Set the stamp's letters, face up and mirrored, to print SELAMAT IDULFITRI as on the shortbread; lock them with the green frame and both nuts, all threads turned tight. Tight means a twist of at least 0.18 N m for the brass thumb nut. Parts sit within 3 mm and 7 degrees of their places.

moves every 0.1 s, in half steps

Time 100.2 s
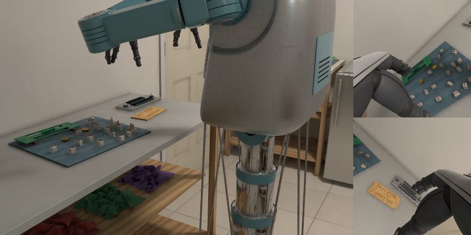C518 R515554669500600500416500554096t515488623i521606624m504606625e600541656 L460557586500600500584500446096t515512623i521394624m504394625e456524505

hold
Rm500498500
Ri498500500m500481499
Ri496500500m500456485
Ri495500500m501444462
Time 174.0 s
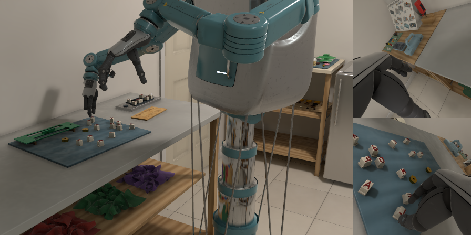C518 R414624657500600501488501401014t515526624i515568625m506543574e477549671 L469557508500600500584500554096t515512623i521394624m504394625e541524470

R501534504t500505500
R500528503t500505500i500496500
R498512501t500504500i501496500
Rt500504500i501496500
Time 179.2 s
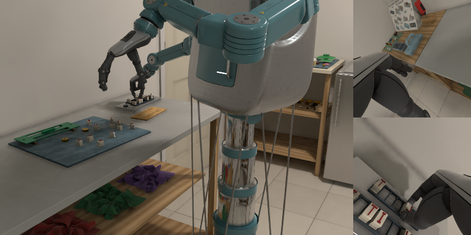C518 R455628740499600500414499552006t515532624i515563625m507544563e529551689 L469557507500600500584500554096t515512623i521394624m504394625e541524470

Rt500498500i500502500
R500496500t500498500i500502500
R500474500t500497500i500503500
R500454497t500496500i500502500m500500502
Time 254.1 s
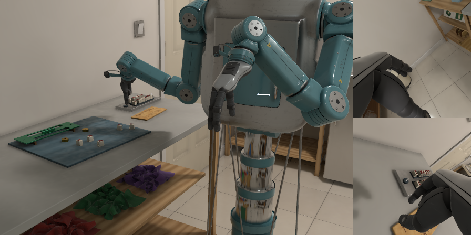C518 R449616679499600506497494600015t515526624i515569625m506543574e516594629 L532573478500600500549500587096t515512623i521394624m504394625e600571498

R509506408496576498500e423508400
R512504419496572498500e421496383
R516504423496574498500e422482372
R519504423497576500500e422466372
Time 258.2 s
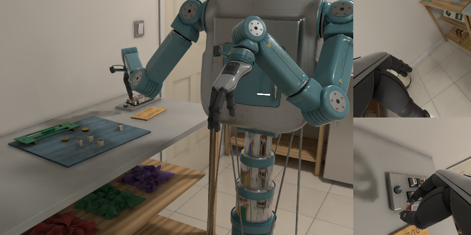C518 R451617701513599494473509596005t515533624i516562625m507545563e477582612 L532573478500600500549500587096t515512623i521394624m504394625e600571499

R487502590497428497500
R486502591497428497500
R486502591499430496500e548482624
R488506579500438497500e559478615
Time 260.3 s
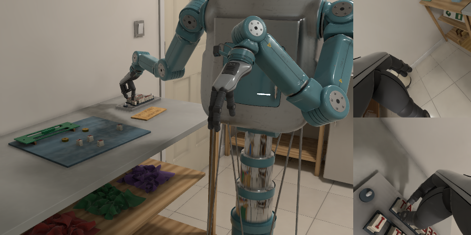C518 R447627729516599506416510553005t515533624i516561625m507545563e498576655 L532573478500600500549500587096t515512623i521394624m504394625e600571499

R503504503494500518500e518504503
R508506503492500525500t503512496e534508505
R513508502492500525500e539508506
R510506502496500517500
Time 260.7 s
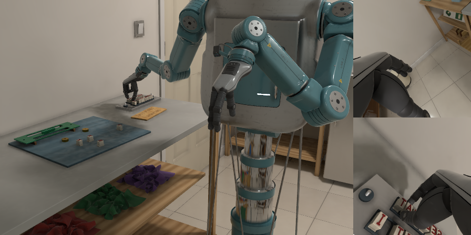C518 R448628729499600501415499553005t516533624i516561625m507545563e504578655 L533573478500600500549500587096t515512623i521394624m504394625e600571498

hold
hold
hold
Rt501509498i501492498
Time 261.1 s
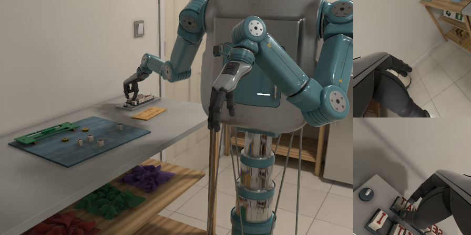C518 R448628729498600501415497553005t516533624i516561625m507545563e505578655 L532573478500600500549500587096t515512623i521394624m504394625e600571499

R500500500t500503499i500497499
Rt500499500i500501500
Rt500499500i500501500
Rt500498500i500502500
R500496500t500498500i500502500
R500476500t500496500i500503500
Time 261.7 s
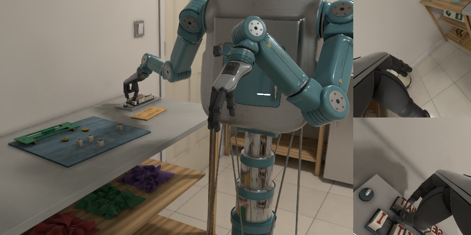C518 R448628729498600501415497553009t516530624i516564625m507545563e505578655 L532573478500600500549500587096t515512623i521394624m504394625e600571499

R500456500i500503500m500499502
R498458491500506500500t500497500m500499506
R492472478500514500500m500498507
R481480456499526498500t499499500m500499507
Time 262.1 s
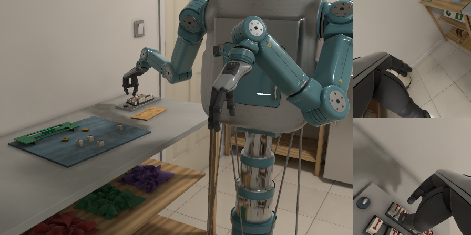C518 R448620727498600501418497557013t516527624i516567625m507543568e506580653 L533573478500600500549500587096t515512623i521394624m504394625e600571499

R471484435499540498500m500500502
R465490416500550500500m500500502
R461496402500556500500t500499500m500500502e449536391
R462500393499560498500
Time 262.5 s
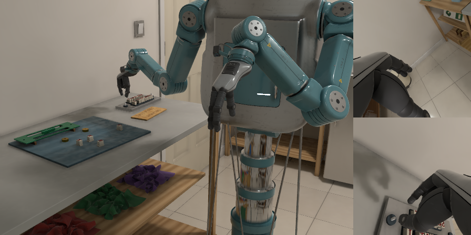C518 R442618713498600502438498578014t515526624i516567625m507543571e499588635 L532573478500600500549500587096t515512623i521394624m504394625e600571499

R463498389499560498500m500500502
R468500385500558500500m500501502
R470500381500556500500
R473500379499554498500
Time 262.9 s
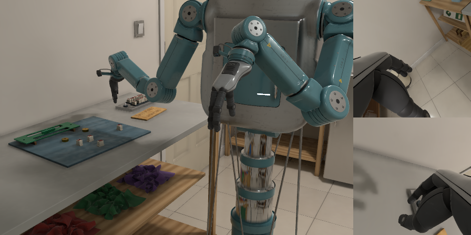C518 R433618685499600502482498598015t515526624i516567625m507543574e488589610 L532573478500600500549500587096t515512623i521394624m504394625e600571498

R477500378499552498500
R480500378499548498500
R484502377499544498500e486474422
R491502376499542498500
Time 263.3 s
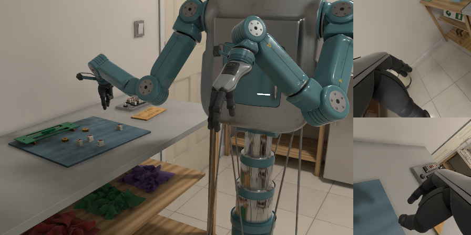C518 R429617658499600501518499598015t515526624i516567625m507543574e483584590 L532573478500600500549500587096t515512623i521394624m504394625e600571499

R494500376499540498500
R499500375499536498500
R501502375498534501500
R507502376498532501500
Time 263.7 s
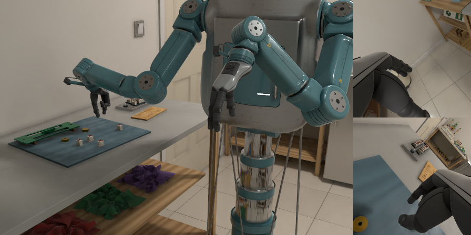C518 R428617631499600501544499590015t515526624i516567625m507543574e483577575 L532573478500600500549500587096t515512623i521394624m504394625e600571499

R511502377499530498500
R514506378499528498500
R517512381498524501500e513456439
R518518392498520501500e515464450
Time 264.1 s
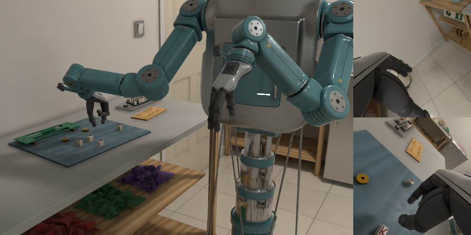C518 R431619604499600501562500579015t515526624i516567625m507543574e486569562 L532573478500600500549500587096t515512623i521394624m504394625e600571499

R519524408499518498500e514484473
R515524437499512498500e509496489
R509520461498508501500
R504512480498504501500
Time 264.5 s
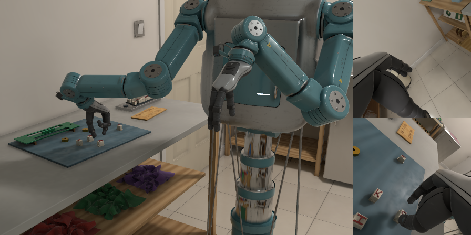C518 R434623590500600500569500573015t515526624i516567625m507543574e488567558 L532573478500600500549500587096t515512623i521394624m504394625e600571499

hold
hold
hold
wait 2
R500500503
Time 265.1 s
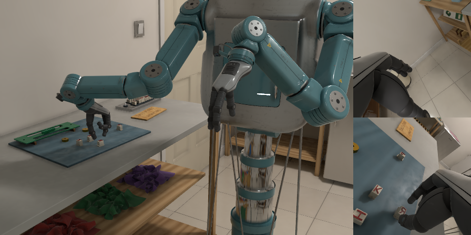C518 R435624588499600500570501572015t515526624i516567625m507543574e488567558 L532573478500600500549500587096t515512623i521394624m504394625e600571499

hold
hold
hold
R502520499t500504500i500495500
R503536497502498499500
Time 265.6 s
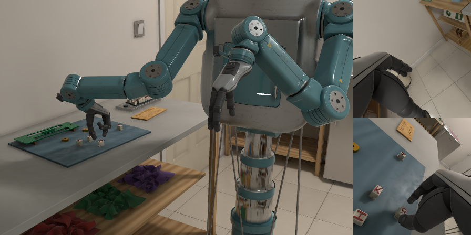C518 R435625589499600500570501572014t515526624i516567626m507543574e488567558 L533573478500600500549500587096t515512623i521394624m504394625e600571499

R502530499i500495500
R500514500t500503500i500495500
Rt500503500i500495500
Rt500501501i500499500
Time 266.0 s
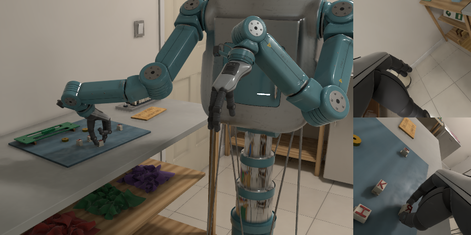C518 R435629589500600501569500572007t515530624i516561626m507543574e488568560 L533573478500600500549500587096t515512623i521394624m504394625e600571499

Rt500502499i500496498
Rt500507498i501493497m500500497
Rt500509497i501491497
Rt501509498m500500497
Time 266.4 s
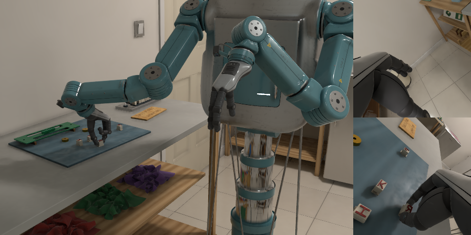C518 R435630589500600500569500572006t515530624i516560625m507543572e488568560 L532573478500600500549500587096t515512623i521394624m504394625e600571499

R500484500t502512497i502489497m500500497
R500456500m500500497
R499446508499498498500t501513496i502488496m500500497
R495458522499492498500m500500497
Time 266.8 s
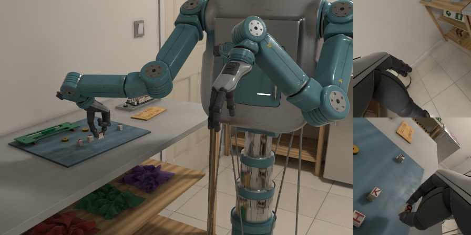C518 R435621590500600500568500573006t515531624i516560625m507544568e489567558 L533573478500600500549500587096t515512623i521394624m504394625e600571499

R492474546500484497500e501522520
R486480573502472496500m500500497e498526525
R484486595502464496500e497520524
R485494612502458496500m500500497e498526531
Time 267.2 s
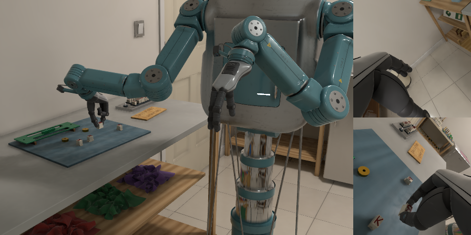C518 R432618604503600500553498584006t515531624i516560625m507544566e488571562 L532573478500600500549500587096t515512623i521394624m504394625e600571499

R489498623502454496500
R492500626502452496500
R496500622502452496500m500501499
R502500619505452496500
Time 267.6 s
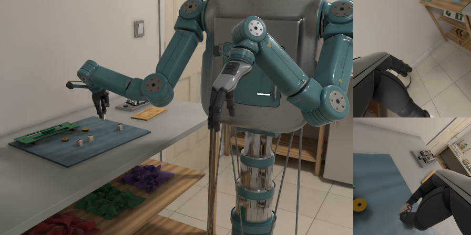C518 R431617634506600503517496598006t515531624i516560625m507544563e489579573 L532573478500600500549500587096t515512623i521394624m504394625e600571499

R506500618505452496500
R511500617505454496500
R515500616503454497500
R519500618503452497500
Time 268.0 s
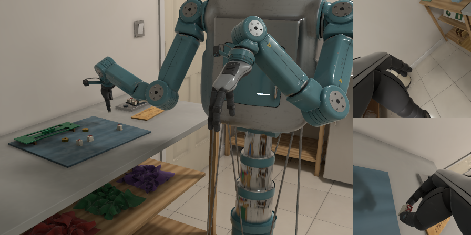C518 R433617659506599508482494598006t515531624i516560625m507545563e492587587 L532573478500600500549500587096t515512623i521394624m504394625e600571499

R526498620506452498500e535536596
R530498619506452498500
R535500618504450499500
R539500617504450499500
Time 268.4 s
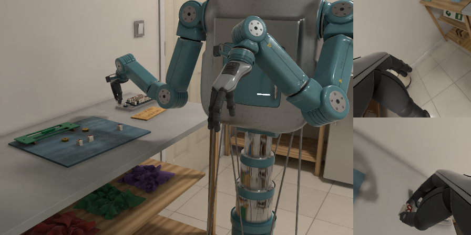C518 R440617685504599514448491585006t515531624i516560625m507545563e500594609 L532573478500600500549500587096t515512623i521394624m504394625e600571498

R543502615504452499500
R548502614503452500500
R548502606504456502500
R547504592504460502500
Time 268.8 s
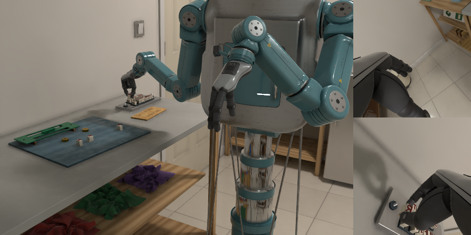C518 R450618710500598518423488562006t515531624i516560625m507545563e514592633 L532573478500600500549500587096t515512623i521394624m504394625e600571498

R538508570504470502500
R527514548501480502500
R514514525501490502500
R505506509501496502500
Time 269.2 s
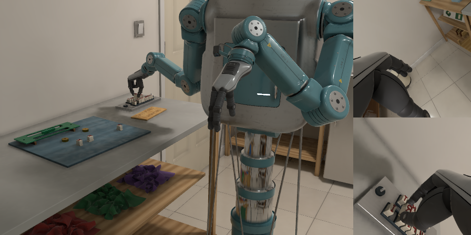C518 R455620719497598519415487552006t515531624i516560625m507545563e522588644 L532573478500600500549500587096t515512623i521394624m504394625e600571498

R500502500
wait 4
R499500498
hold
R499502498
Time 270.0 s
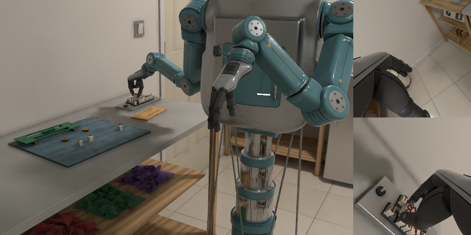C518 R455620718496598519415487551006t515531624i516560625m507545563e522588643 L532573478500600500549500587096t515512623i521394624m504394625e600571498

hold
hold
R501514502
R501530504
R500532506
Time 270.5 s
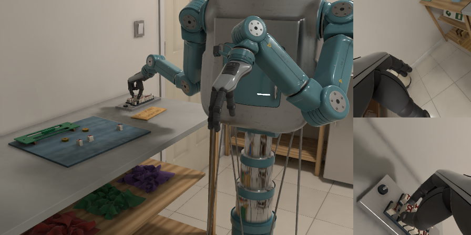C518 R455622719496598519415487551006t515531624i516560625m507545563e522588643 L532573478500600500549500587096t515512623i521394624m504394625e600571498

R498522504
R498514501
R499508498
R503504492
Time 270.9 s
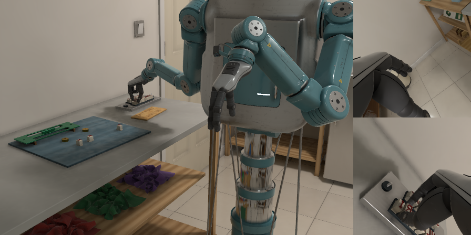C518 R455627719496598519415487551006t515531624i516560625m507545563e521588643 L532573478500600500549500587096t515512623i521394624m504394625e600571498

R508504488498498501500
R505504493489498499500
R504506505480500496500
R500508513476500494500t502510498
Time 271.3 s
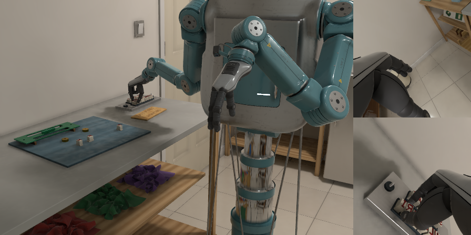C518 R455627718496599512415490551005t515533623i515561625m507545563e521587645 L532573478500600500549500587096t515512623i521394624m504394625e600571499

R499510514474500494500
hold
R500502503493500498500
L500500500
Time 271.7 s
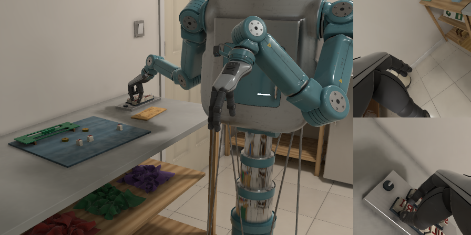C518 R455628720499600500414499552006t515531624i516560625m507545563e518583651 L533573478500600500549500587096t515512623i521394624m504394625e600571498

hold
Rt501509497i502491497
Rt500503499i500497499
R500500500t500499500i500501500
Rt500499500
R500496500t500498500i500502500
